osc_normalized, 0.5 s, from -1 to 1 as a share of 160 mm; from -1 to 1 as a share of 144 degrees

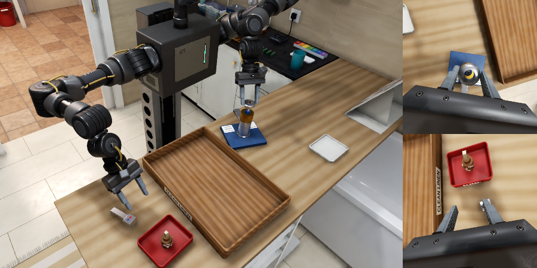R 494 -581 950, 46 11 -88, 9 -99 -8, 58. L 475 -1 1049, 33 -21 -92, -54 -84 0, 49. Base. Camera 999 -842 1728, -51 54 -67, 70 71 5

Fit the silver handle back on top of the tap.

[0.003, -0.186, -0.240, -0.018, -0.016, 0.039, -0.05, 0.000, 0.000, 0.000, 0.000, 0.000, 0.000, 0.28, 0.000, 0.000, 0.000]
